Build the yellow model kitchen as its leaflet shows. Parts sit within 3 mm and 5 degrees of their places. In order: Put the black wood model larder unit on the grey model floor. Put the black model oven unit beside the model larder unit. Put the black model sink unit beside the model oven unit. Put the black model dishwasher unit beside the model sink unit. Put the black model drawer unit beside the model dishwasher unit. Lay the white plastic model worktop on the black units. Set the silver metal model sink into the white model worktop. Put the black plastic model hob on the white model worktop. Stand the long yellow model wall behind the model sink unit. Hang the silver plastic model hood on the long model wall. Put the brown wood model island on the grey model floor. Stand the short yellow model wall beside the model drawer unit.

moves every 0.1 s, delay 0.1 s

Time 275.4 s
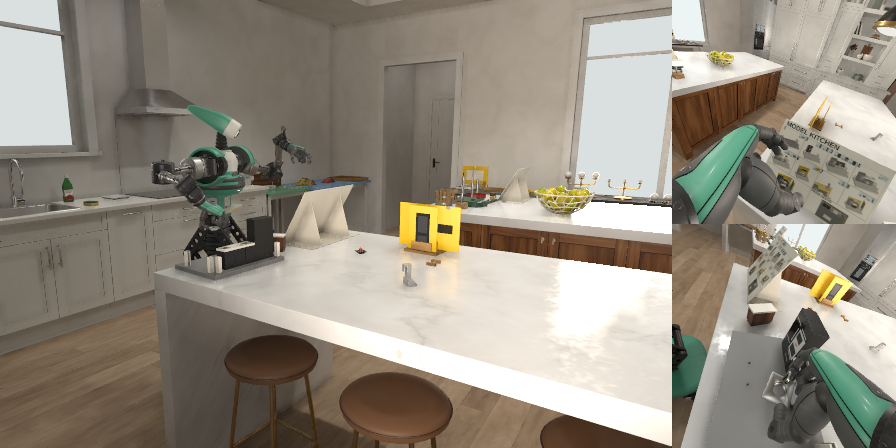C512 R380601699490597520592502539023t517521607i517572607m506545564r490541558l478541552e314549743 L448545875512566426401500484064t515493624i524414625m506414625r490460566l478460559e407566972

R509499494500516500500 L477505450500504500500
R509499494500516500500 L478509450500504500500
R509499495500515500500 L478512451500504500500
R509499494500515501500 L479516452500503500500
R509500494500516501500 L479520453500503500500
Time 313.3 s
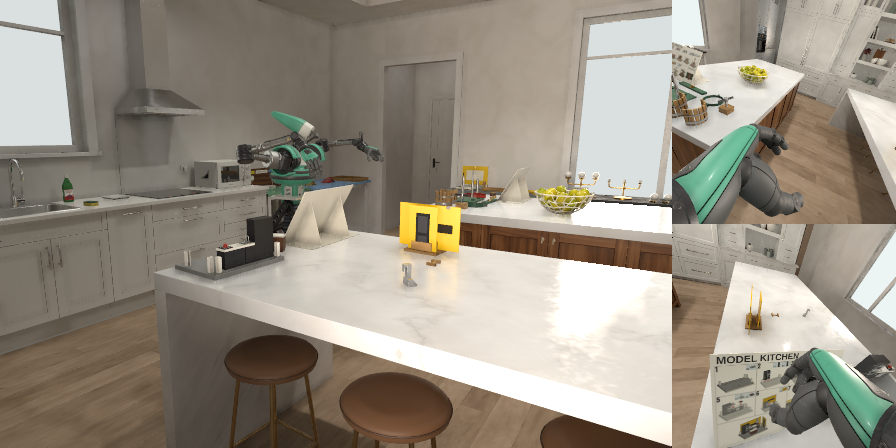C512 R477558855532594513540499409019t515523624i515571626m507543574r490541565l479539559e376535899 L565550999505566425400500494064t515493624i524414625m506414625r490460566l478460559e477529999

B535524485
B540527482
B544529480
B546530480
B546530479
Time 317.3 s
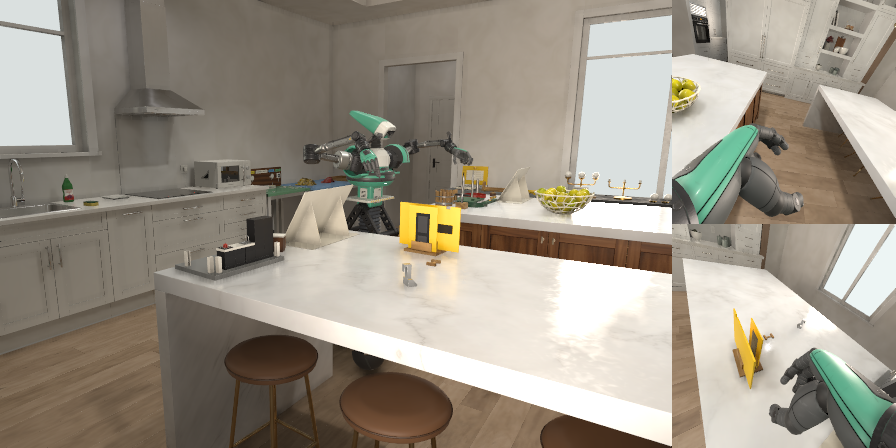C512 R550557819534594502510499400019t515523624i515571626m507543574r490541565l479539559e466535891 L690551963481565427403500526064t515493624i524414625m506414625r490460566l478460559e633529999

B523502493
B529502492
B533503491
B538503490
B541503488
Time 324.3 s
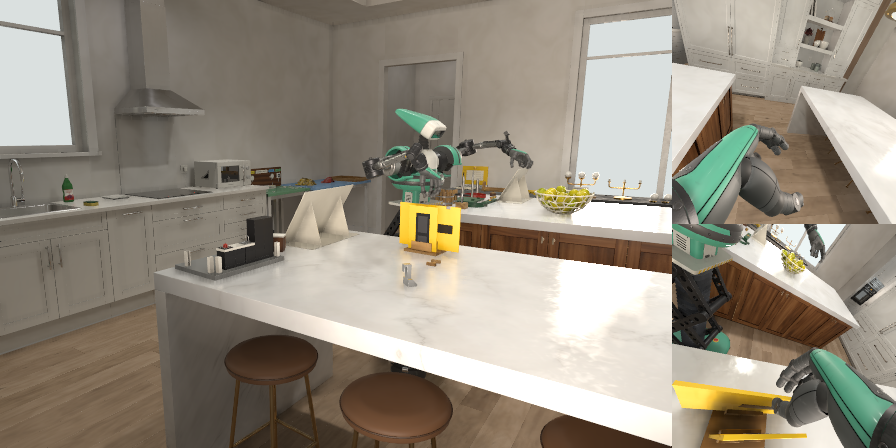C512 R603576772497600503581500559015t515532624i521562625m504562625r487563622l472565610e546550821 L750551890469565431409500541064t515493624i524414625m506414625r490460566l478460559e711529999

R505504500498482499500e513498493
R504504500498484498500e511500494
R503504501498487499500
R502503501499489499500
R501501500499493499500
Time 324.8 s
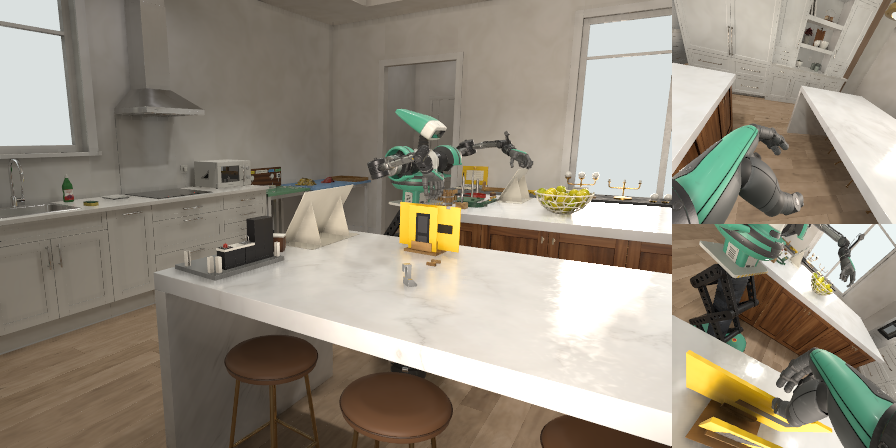C512 R605578772499600500563501578015t515532624i521562625m504562625r487563622l472565610e551550818 L750551890469565431409500541064t515493624i524414625m506414625r490460566l478460559e711529999

R501501500500497500500
R500500500
hold
hold
hold
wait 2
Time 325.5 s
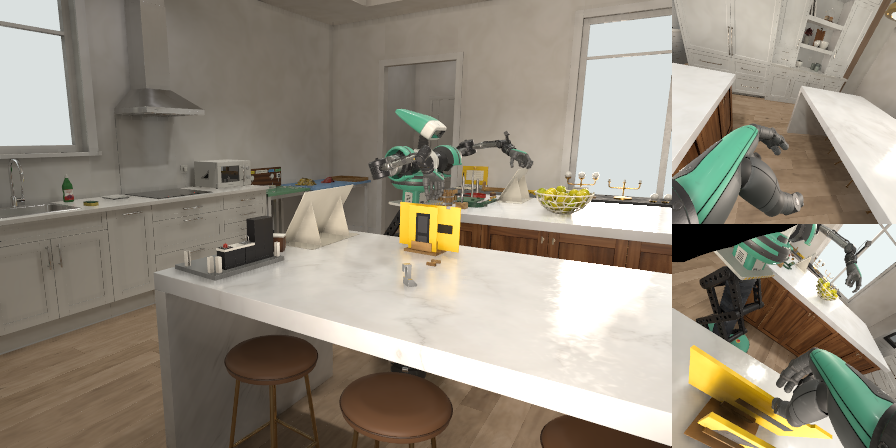C512 R605579772499600500561501579015t515532624i521562625m504562625r487563622l472565610e552550818 L750551890469565431409500541064t515493624i524414625m506414625r490460566l478460559e711529999

hold
R500517500
R500535500
R500547499
R501546499
R501540499
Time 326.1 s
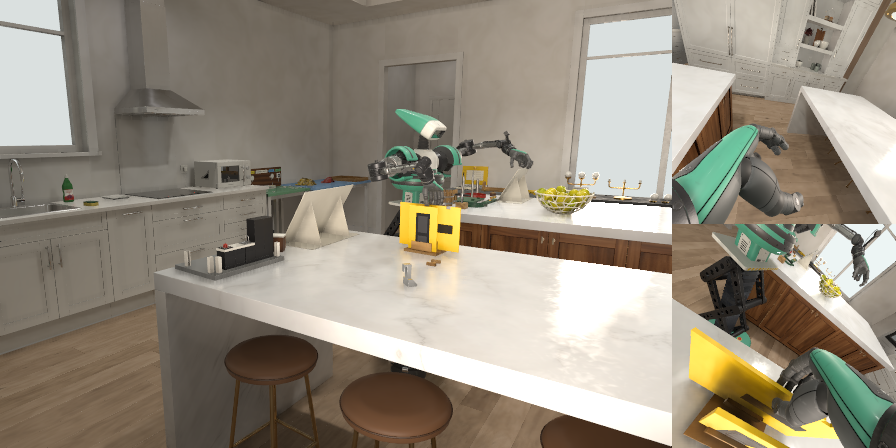C512 R605595772499600500561500579015t515532624i521562625m504562625r487563622l472565610e550554819 L750551890469565431409500541064t515493624i524414625m506414625r490460566l478460559e711529999

R500532500
R500524500
R500518501
R500510500
R500504500
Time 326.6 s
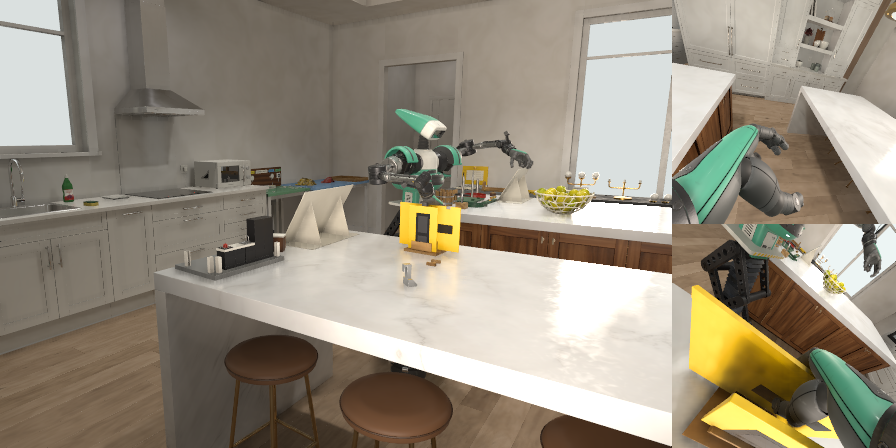C512 R606607772500600500561500580015t515532624i521562625m504562625r487563622l472565610e550557819 L750551890469565431409500541064t515493624i524414625m506414625r490460566l478460559e711529999

hold
hold
Rt501509500i500495500m500494501
Rt503522493i500489496m501489495
Rt504523492i500489496m501489495
Rt505527487i500489495m501489494
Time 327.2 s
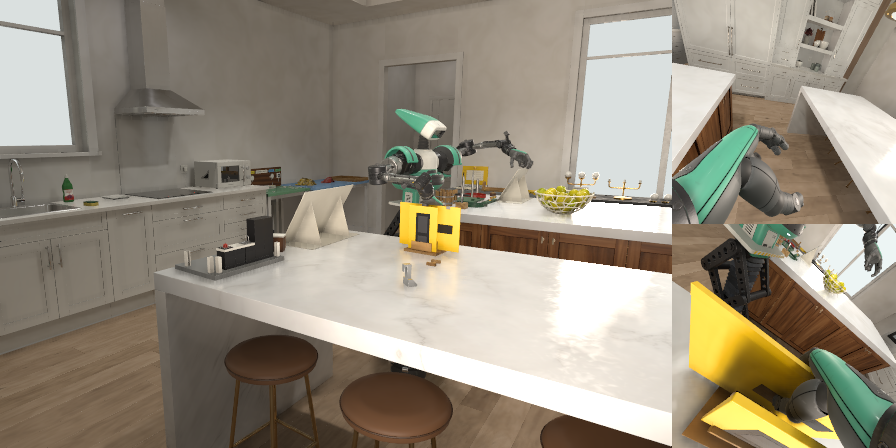C512 R606607772500600500561500579002t516539624i521555624m504555624r487563622l472565610e550557819 L750551890469565431409500541064t515493624i524414625m506414625r490460566l478460559e711529999

Rt504526487i499489495m500490494
Rt503526487i499489495
hold
hold
Rm501490494
hold
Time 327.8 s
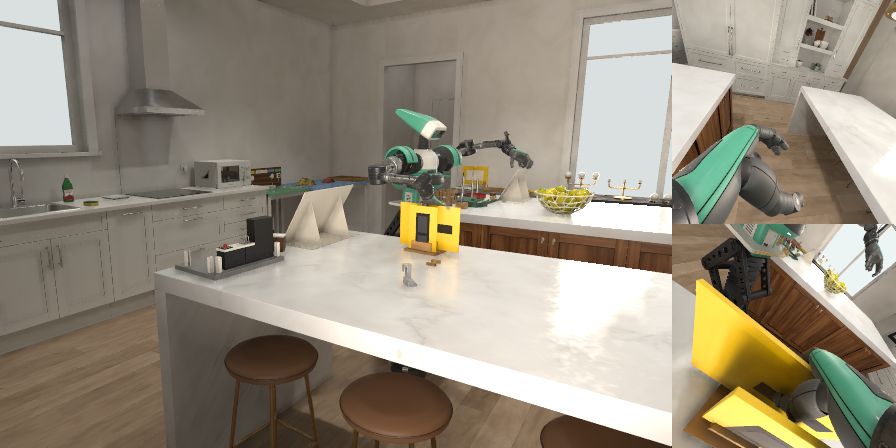C512 R606607772500600500561500580000t516540623i522555623m504555623r487563622l472565610e550557820 L750551890469565431409500541064t515493624i524414625m506414625r490460566l478460559e711529999

hold
R500486501
R500471501
R502457503500502500500
R506452508500504500500
R516459518500510500500
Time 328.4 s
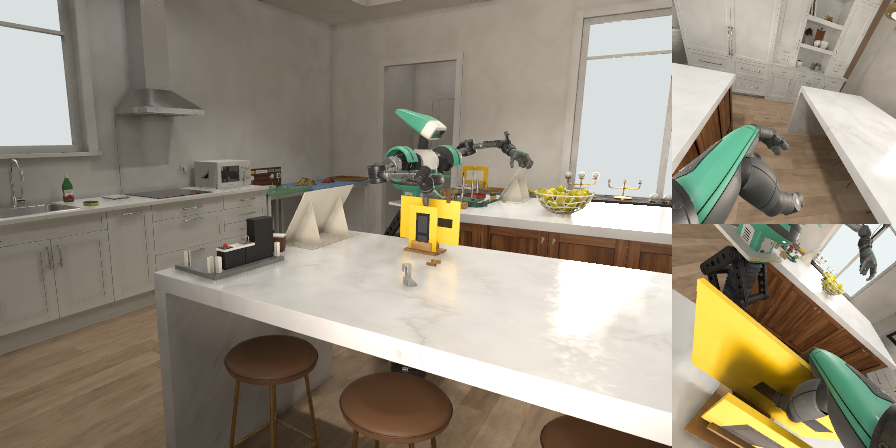C512 R606595773499600500562501578000t517540623i522556624m505555623r487563622l472565610e549554820 L750551890469565431409499541064t515493624i524414625m506414625r490460566l478460559e711529999

R525470527500515500500
R530478533500519500500
R531480534500520500500
R532480535500520499500
R532480534500519499500
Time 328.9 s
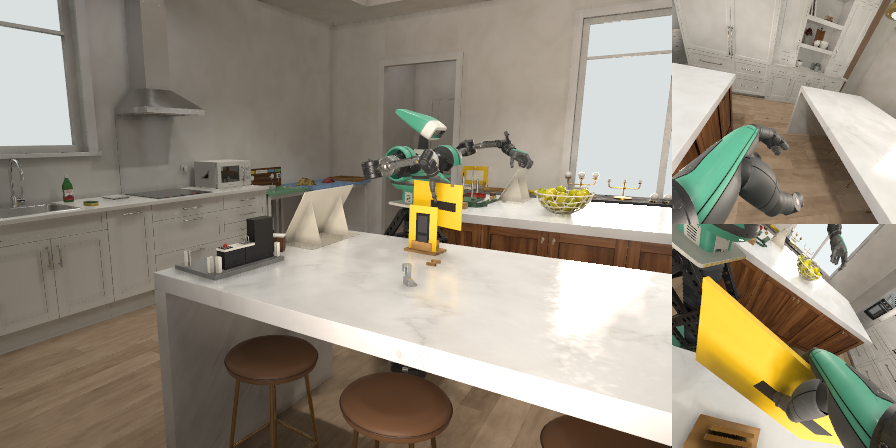C512 R619581787498600499581502558000t517540623i522556624m505555623r487563622l472565610e541550824 L750551890469565431409499541064t515493624i524414625m506414625r490460566l478460559e711529999

R532480534500519499500
R532480534500519500500
R532480534500519500500e500495499
R532481535500519499500e503495497
R532480535500520499500e508496494
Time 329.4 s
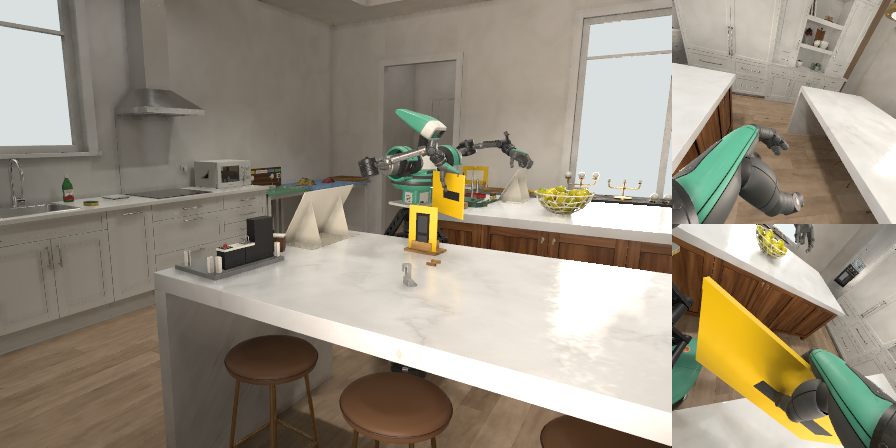C512 R636571806498600498597503525000t517540623i522556624m505555623r487563622l472565610e540548825 L750551890469565431409500541064t515493624i524414625m506414625r490460566l478460559e711529999

R531481535501520500500e514499490
R532479534501519500500e524498485
R531480533501519500500e527495484
R528482531500517500500e532496484
R524484527500515500500e532493486
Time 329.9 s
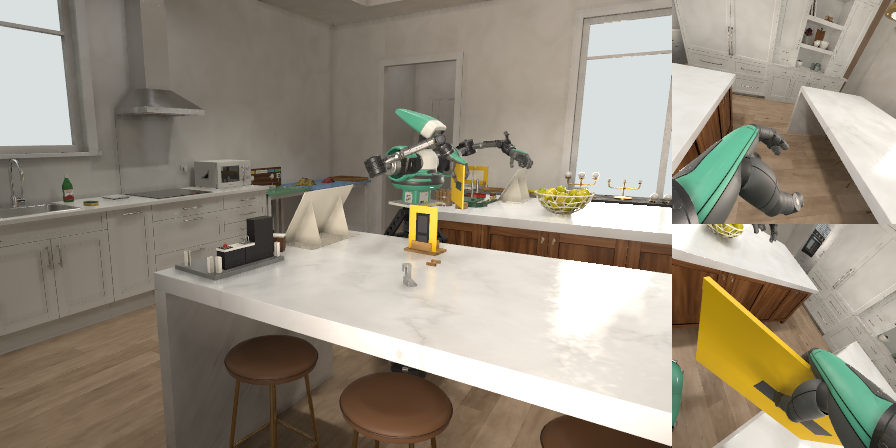C512 R650562822497600499600503494000t517540623i522556624m505555623r487563622l472565610e552546818 L750551890469565431409499541064t515493624i524414625m506414625r490460566l478460559e711529999

R520488522500512500500
R515490517500510500500
R508495510
hold
hold
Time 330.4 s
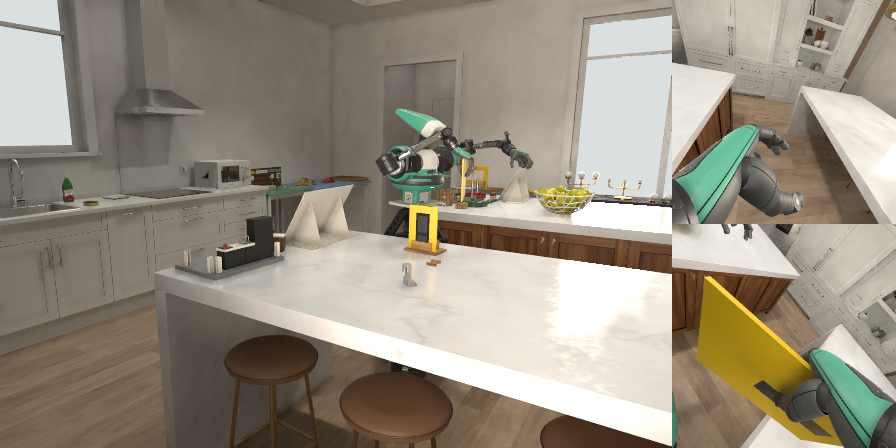C512 R658557831496600499597503478000t517540623i522556624m505555623r487563622l472565610e562544815 L750551890469565431409499541064t515493624i524414625m506414625r490460566l478460559e711529999

hold
hold
hold
B494500500
B483499500
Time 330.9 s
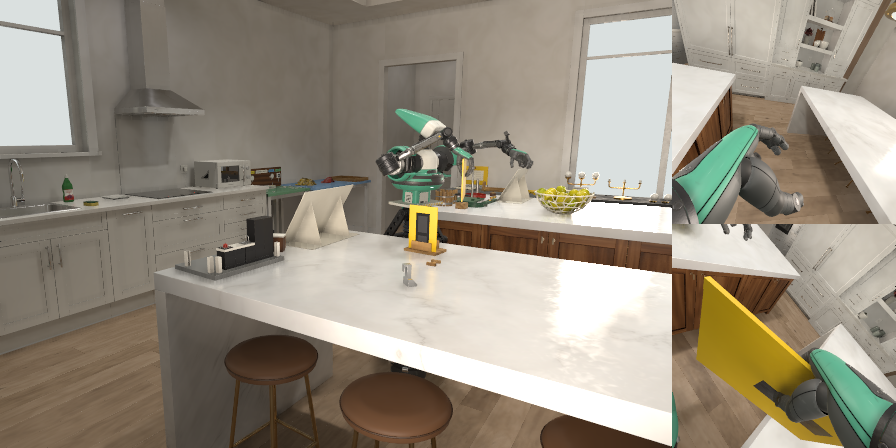C512 R658558831496600499598503478000t517540623i522556624m505555623r487563622l472565610e561544815 L750552890469566431409499541064t515493624i524414625m506414625r490460566l478460559e711529999

B468498500
B456497501
B445496501
B438495501
B434495501
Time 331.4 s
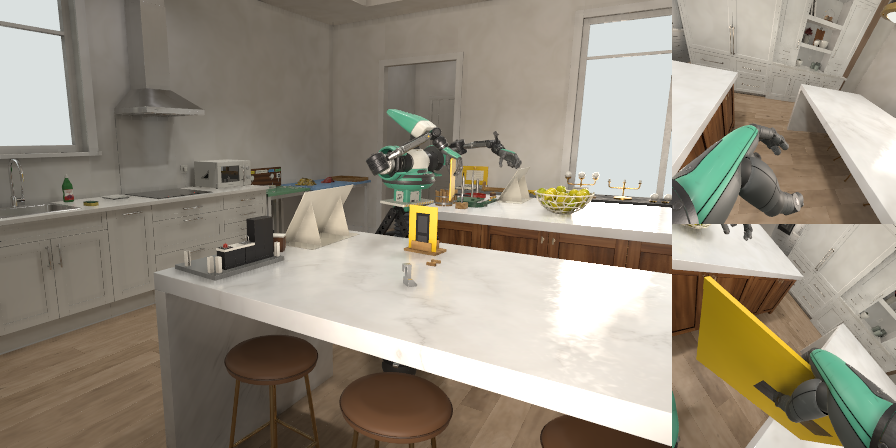C512 R641558847497600499598503478000t517540623i522556624m505555623r487563622l472565610e545544831 L733551907469565431409499541064t515493624i524414625m506414625r490460566l478460559e694529999

B433495501
B434496501
B438496501
B445496501
B454496501
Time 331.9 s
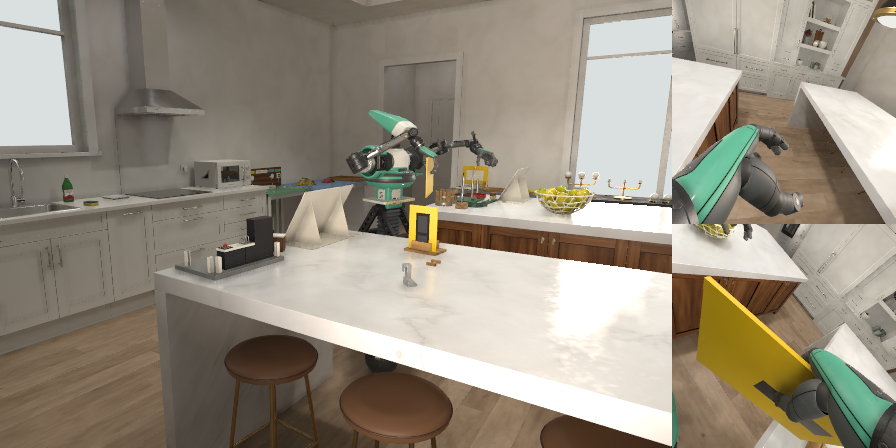C512 R616557873497600498598503479000t517540623i522556624m505555623r487563622l472565610e522544853 L708551933469565431408500540064t515493624i524414625m506414625r490460566l478460559e671529999

B466498501
B479499501
B491499500
B491498500
B481496500
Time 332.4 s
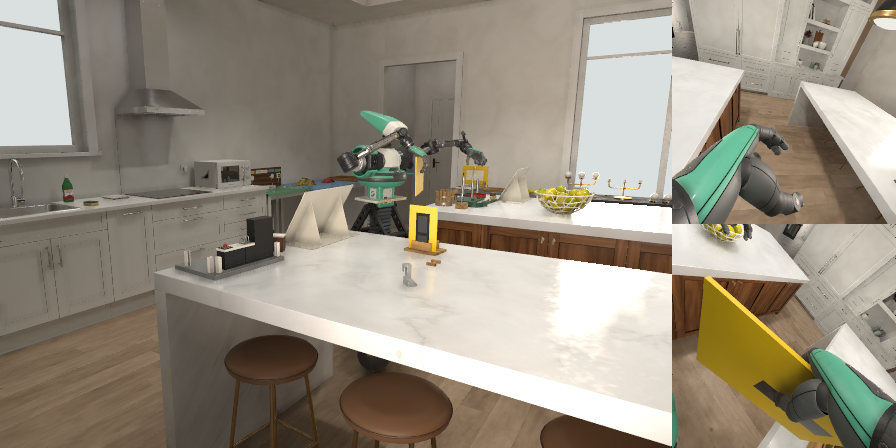C512 R611558877497600499598503479000t517540623i522556624m505555623r487563622l472565610e514544861 L702551938469565431408499540064t515493624i524414625m506414625r490460566l478460559e662529999

B465494501
B453491501
B443490501
B437488501
B434488501
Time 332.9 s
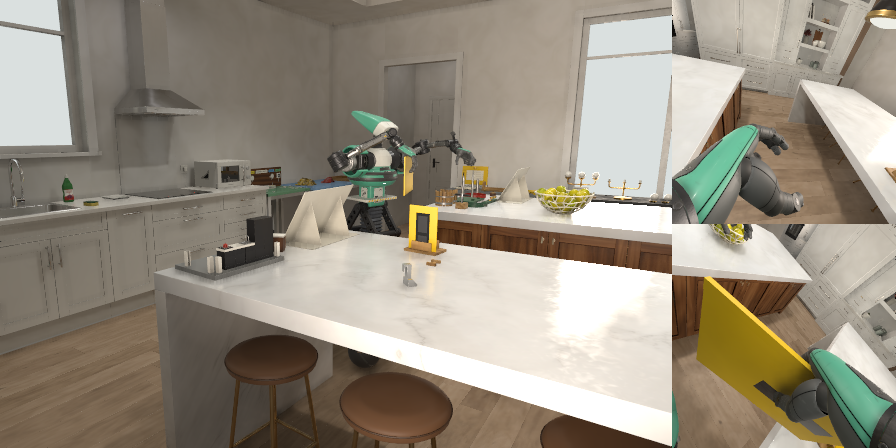C512 R588557895497600499598503479000t517540623i522556624m505555623r487563622l472565610e496544875 L680551956470565431408500540064t515493624i524414625m506414625r490460566l478460559e643529999

R502500498 B435488501
B439489501
B445490501
B453491501
B464493501
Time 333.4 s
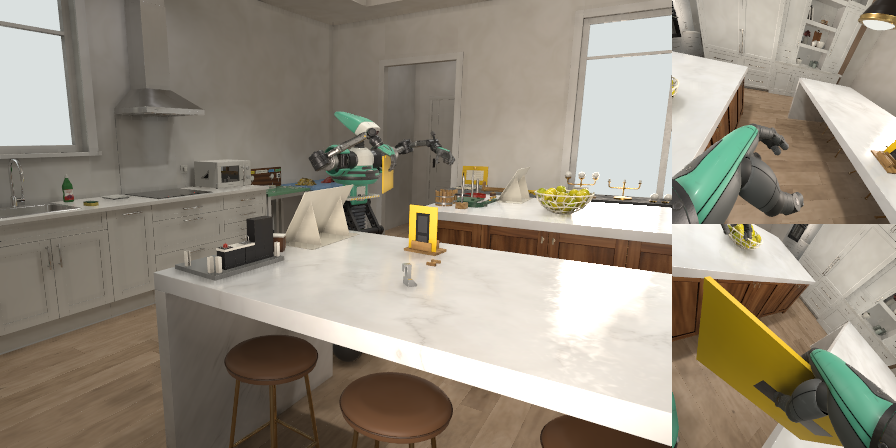C512 R565557913497600498598503480000t517540623i522556624m505555623r487563622l472565610e472544894 L656551974470565430408500539064t515493624i524414625m506414625r490460566l478460559e619529999

B477496501
B490498500
B495496500
B492491501
B485484502
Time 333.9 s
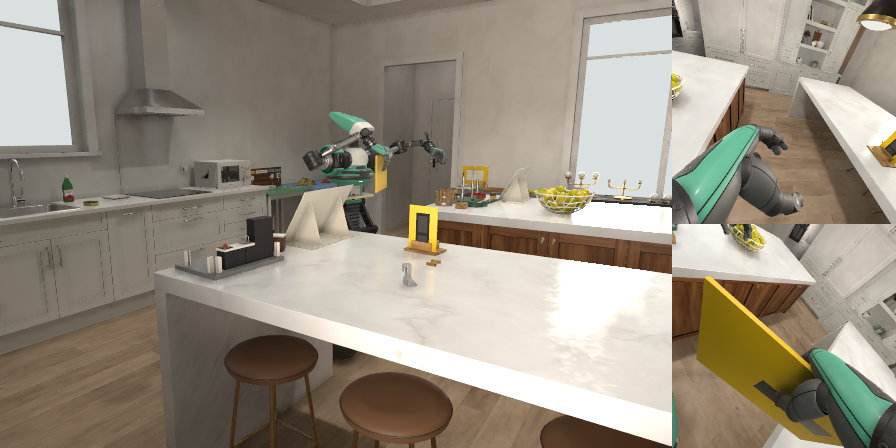C512 R562558914496600499598504480000t517540623i522556624m505555623r487563622l472565610e465544897 L653553975470565431408499539064t515493624i524414625m506414625r490460566l478460559e611529999

B478478502
B472472502
B467469503
B465466503
B464464504
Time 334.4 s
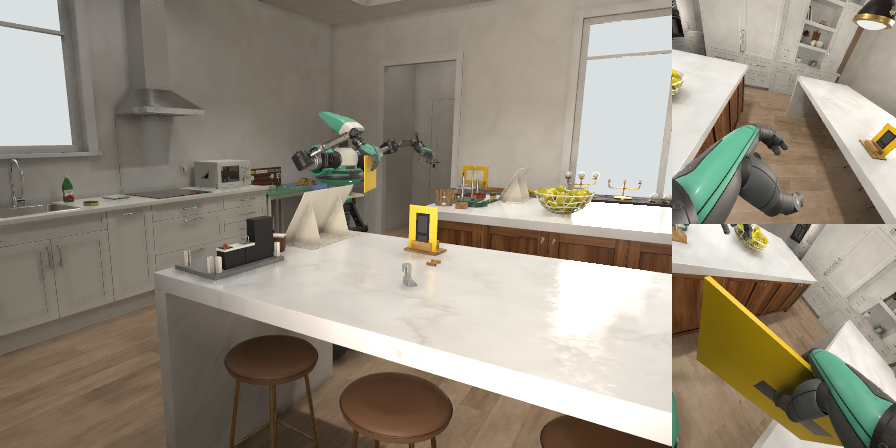C512 R542557916497600499598503481000t517540623i522556624m505555623r487563622l472565610e446544898 L632551978471565430408500538064t515493624i524414625m506414625r490460566l478460559e591529999

B464464504
B465465504
B467467503
B470469502
B474474502
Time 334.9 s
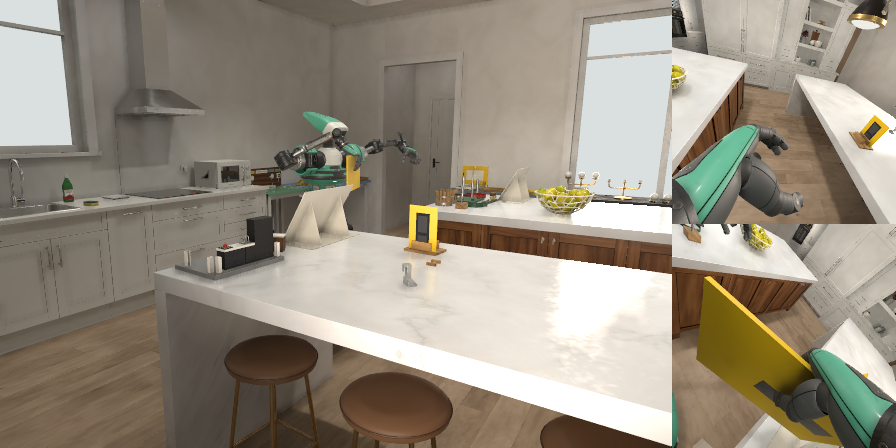C512 R518557917497600499598503482000t517540623i522556624m505555623r487563622l472565610e423544898 L608551980472565430407500537064t515493624i524414625m506414625r490460566l478460559e565529999

B479479502
B485486502
B492492501
B497496501
B498493501
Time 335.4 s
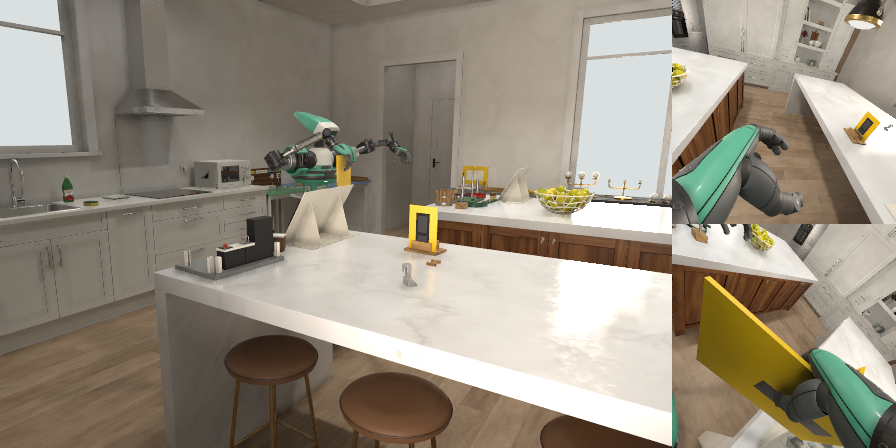C512 R509557918497600499598503482000t517540623i522556624m505555623r487563622l472565610e414544898 L598551981472565430407500537064t515493624i524414625m506414625r490460566l478460559e555529999

B496485503
B494476504
B491469506
B489462507
B488457508
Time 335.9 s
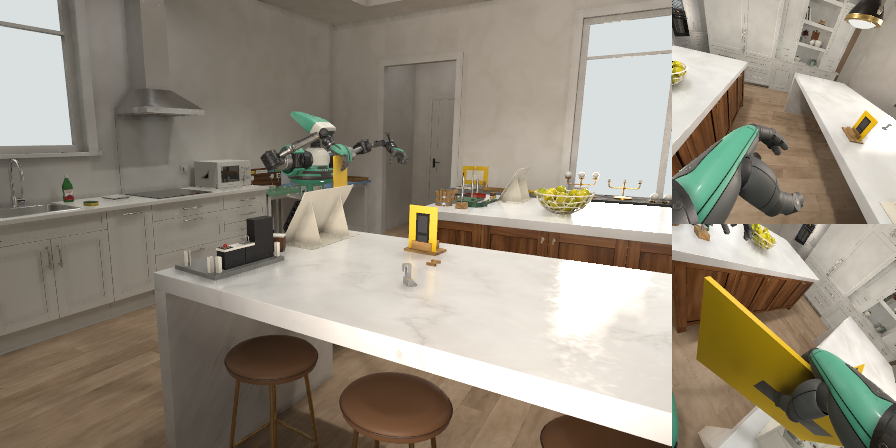C512 R498557911497600499599503484000t517540623i522556624m505555623r487563622l472565610e405544891 L586551976473565429406500535064t515493624i524414625m506414625r490460566l478460559e542529999

B488453509
B487451509
B487450510
B487450509
B487451509
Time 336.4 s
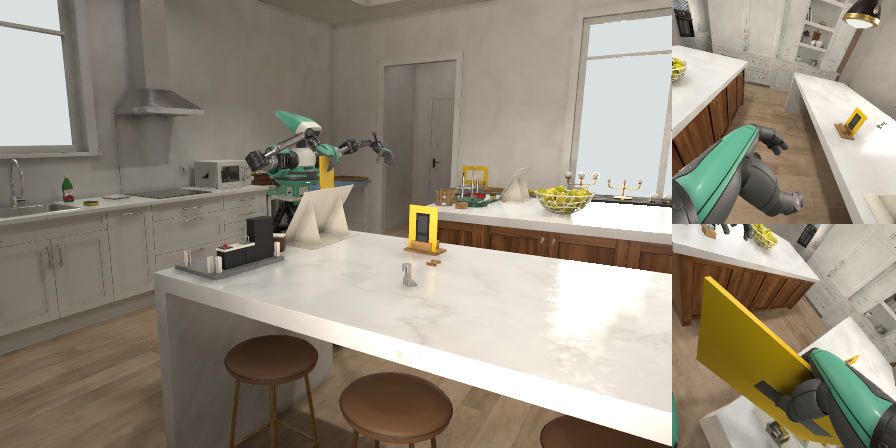C512 R481558901497600499599503487000t517540623i522556624m505555623r487563622l472565610e386544876 L567551968475565428405499532064t515493624i524414625m506414625r490460566l478460559e517529999

B487454509
B489459508
B491465507
B492472505
B494480504
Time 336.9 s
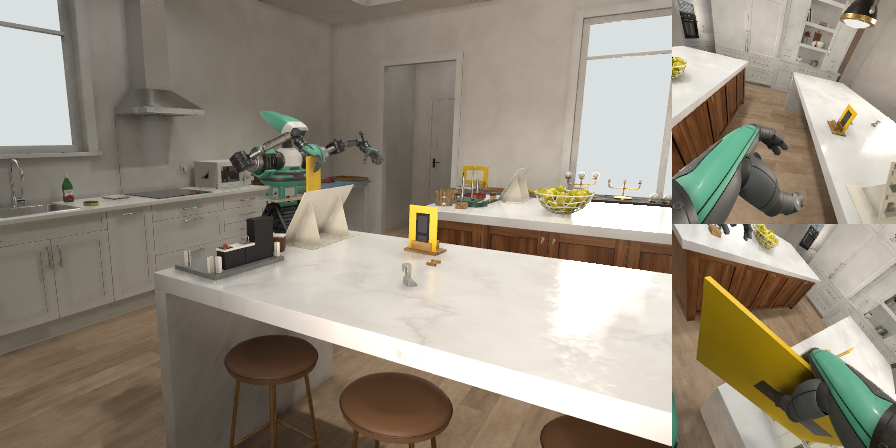C512 R465558890497600499599503490000t517540623i522556624m505555623r487563622l472565610e372544864 L549551960477566428404500530064t515493624i524414625m506414625r490460566l478460559e497529999

B496488502
B499494501
B500493501
B501485503
B501473505
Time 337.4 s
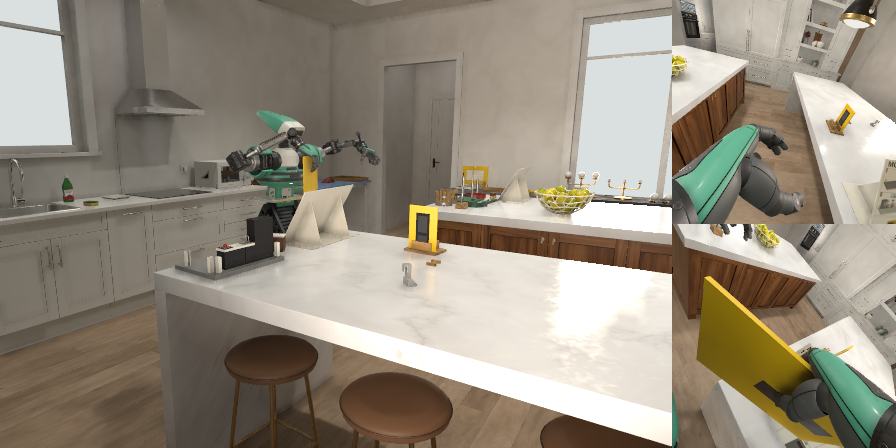C512 R463557889496600498599503491000t517540623i522556624m505555623r487563622l472565610e368544860 L547552959478565427404499529064t515493624i524414625m506414625r490460566l478460559e492529999

B501463507
B501455508
B502449509
B502444510
B503442510
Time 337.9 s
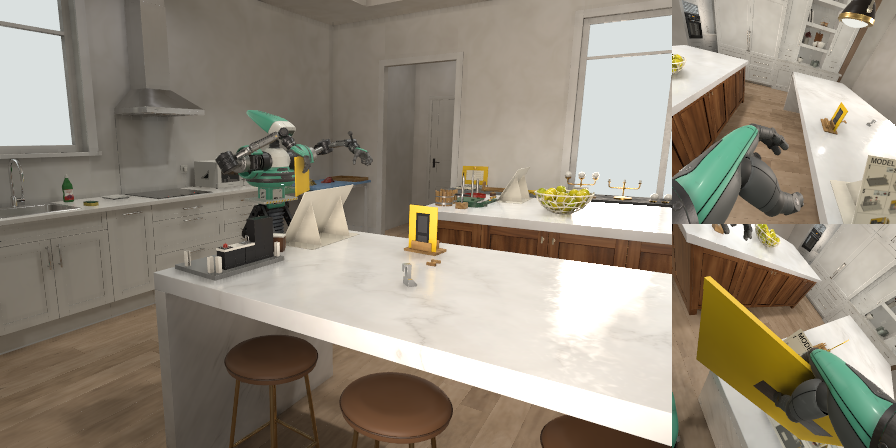C512 R448557869497600498600503494000t517540623i522556624m505555623r487563622l472565610e357544841 L530551942480565427403500526064t515493624i524414625m506414625r490460566l478460559e475529999

B502442510
B503443510
B502446510
B502451509
B501458507
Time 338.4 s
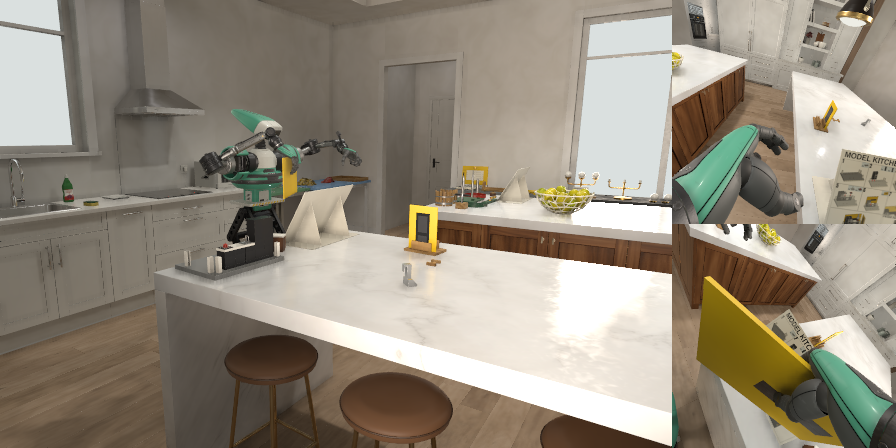C512 R434558848497600498600503497000t517540623i522556624m505555623r487563622l472565610e344544817 L513551924483566427403500523064t515493624i524414625m506414625r490460566l478460559e454529999

B501466506
B501476505
B501486503
B501493501
B502490501
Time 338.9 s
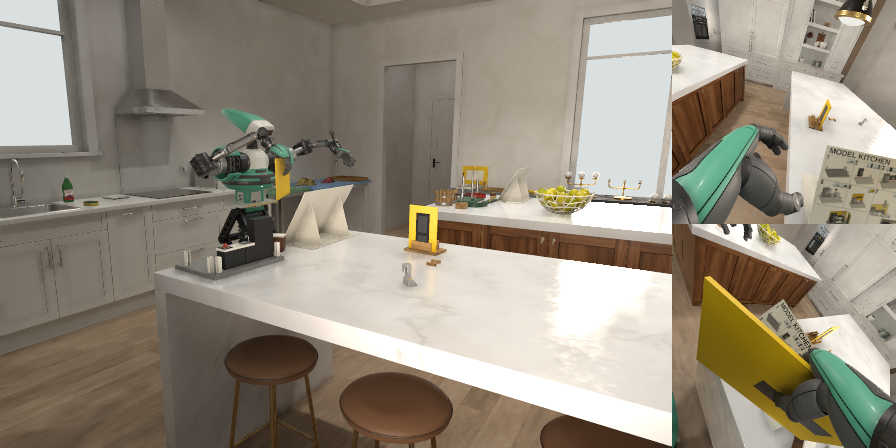C512 R430558841497600498600503498000t517540623i522556624m505555623r487563622l472565610e339544807 L508551918484566426402500521064t515493624i524414625m506414625r490460566l478460559e446529999

B504480503
B508466505
B510455506
B513446507
B514440508
